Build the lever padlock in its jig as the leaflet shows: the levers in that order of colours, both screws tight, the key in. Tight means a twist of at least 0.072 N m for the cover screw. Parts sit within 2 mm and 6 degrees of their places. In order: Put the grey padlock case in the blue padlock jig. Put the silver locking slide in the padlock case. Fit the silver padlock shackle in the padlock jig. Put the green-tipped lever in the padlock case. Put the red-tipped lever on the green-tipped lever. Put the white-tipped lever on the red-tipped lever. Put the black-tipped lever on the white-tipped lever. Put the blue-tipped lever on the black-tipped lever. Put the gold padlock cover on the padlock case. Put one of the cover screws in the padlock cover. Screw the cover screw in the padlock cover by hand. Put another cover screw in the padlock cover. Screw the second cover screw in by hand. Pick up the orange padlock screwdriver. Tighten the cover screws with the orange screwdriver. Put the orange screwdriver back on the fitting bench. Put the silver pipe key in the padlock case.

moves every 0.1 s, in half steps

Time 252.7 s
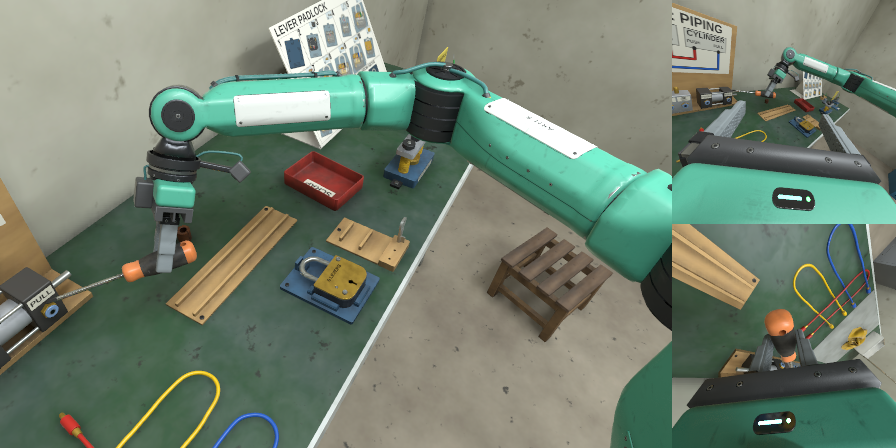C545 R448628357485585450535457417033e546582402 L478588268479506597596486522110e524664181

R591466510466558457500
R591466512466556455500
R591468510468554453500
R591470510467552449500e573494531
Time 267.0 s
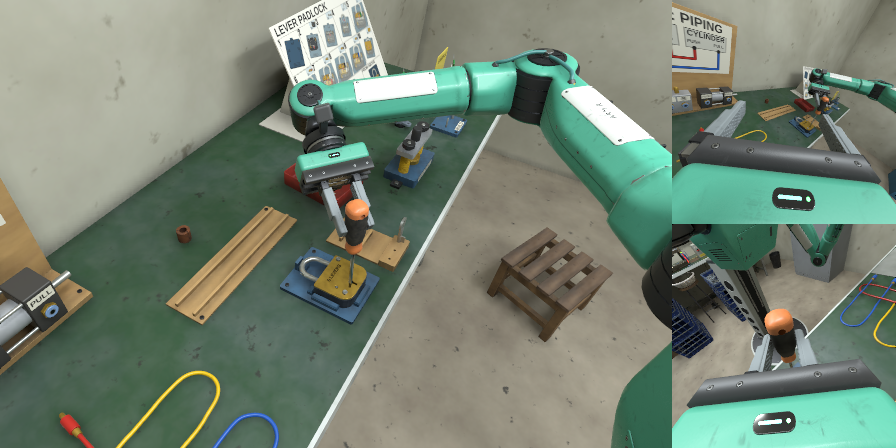C545 R516618368534542416407504464032e590582419 L478588268479506597596486522110e524664181

hold
R502498498
R502502498
R502504498
R502506498
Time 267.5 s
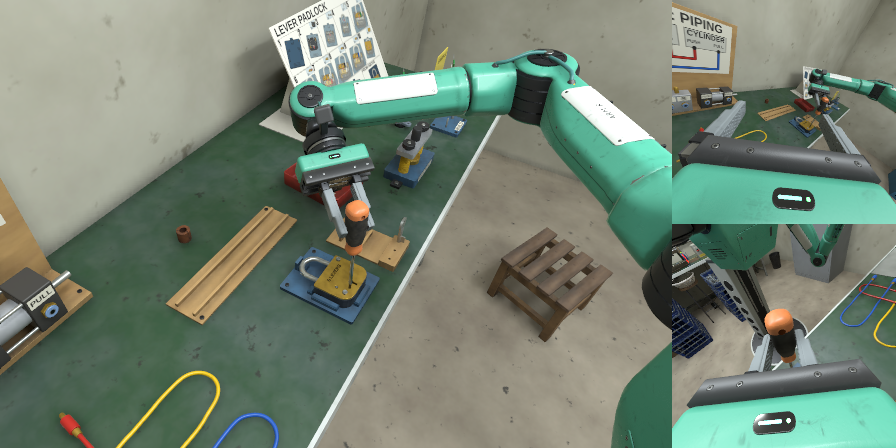C545 R516619368534542416407504464032e590582419 L478588268479506597596486522110e524664181

R502506498
R502506498
R502498498
hold
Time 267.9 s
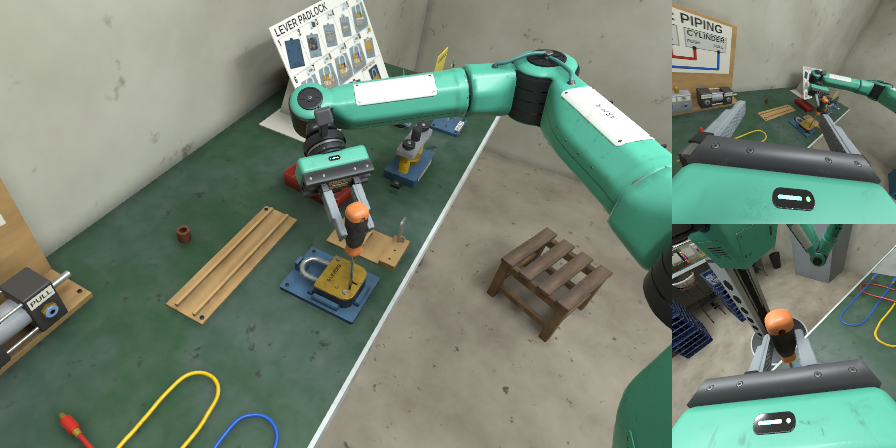C545 R516619368534542416407504464032e590582419 L478588268479506597596486522110e524664181

hold
hold
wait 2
R502500498
R502502498500502500500
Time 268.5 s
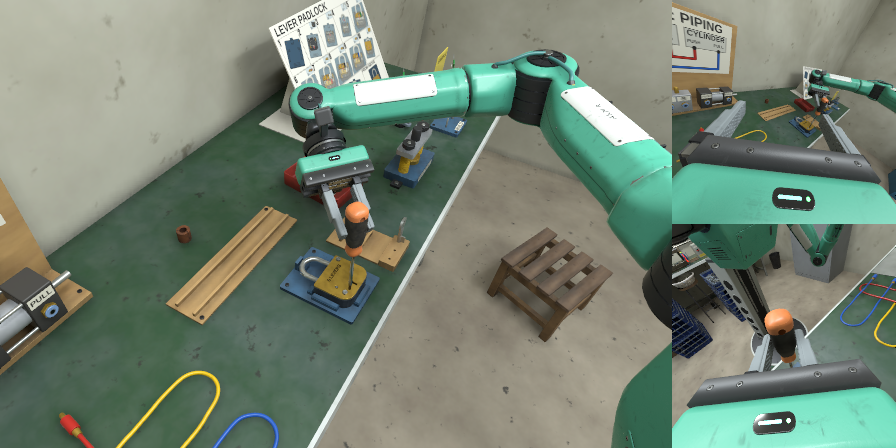C545 R516619368534541416407504464032e590582419 L478588268479506597596486522110e524664181

R500502498500512500500
R500504496500524500500
R502504496502530500500
R502504496502532500500
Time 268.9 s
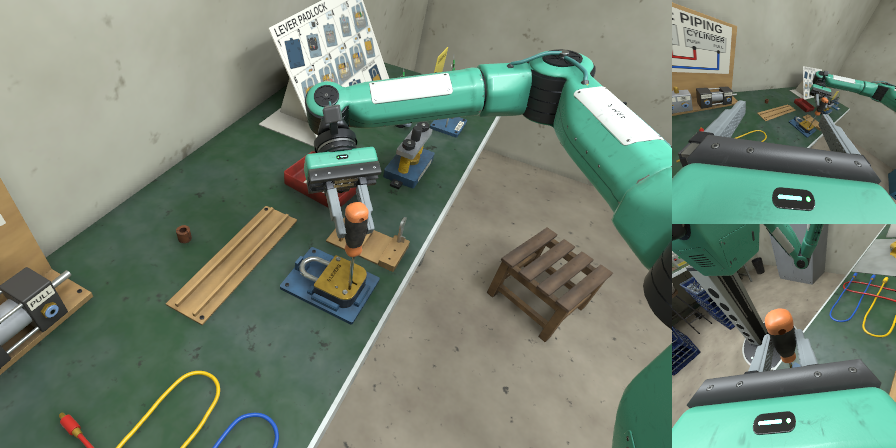C545 R516619368520541411402503480032e596582419 L478588268479506597596486522110e524664181

R500504496502532498500
R500504498500532498500
R502504498500530498500
R502506496502530498500
